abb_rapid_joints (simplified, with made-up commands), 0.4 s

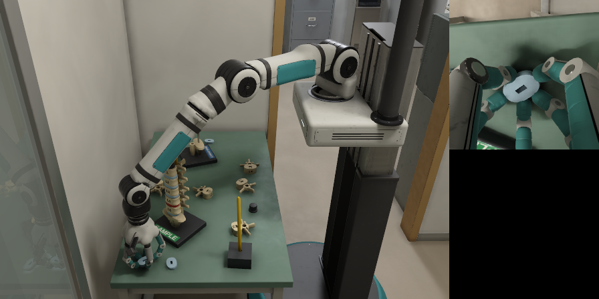R joints -31 82 50 1 47 88, 646 348 763, 0 1 -100, 54 -84 -1, 26, tips 0 -27 146, 28 -9 146, 10 14 146, -11 15 146, -27 -9 146. Torso joints 788. Base. Camera 396 1250 1679, 1 -86 -51, -100 -1 0
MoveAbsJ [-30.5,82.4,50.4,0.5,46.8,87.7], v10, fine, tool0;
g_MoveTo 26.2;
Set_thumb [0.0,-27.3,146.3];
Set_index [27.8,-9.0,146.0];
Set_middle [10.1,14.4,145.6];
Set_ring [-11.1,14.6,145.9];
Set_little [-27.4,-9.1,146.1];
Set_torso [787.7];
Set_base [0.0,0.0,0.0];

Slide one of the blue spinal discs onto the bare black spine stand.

MoveAbsJ [-29.7,72.6,61.9,0.2,38.4,81.3], v150, fine, tool0;
g_MoveTo 11.6;
Set_thumb [0.0,-18.5,142.8];
Set_index [16.6,-5.6,141.5];
Set_middle [5.9,4.6,140.6];
Set_ring [-6.7,6.0,140.9];
Set_little [-16.3,-6.7,142.0];
Set_base [-0.2,-0.1,0.0];
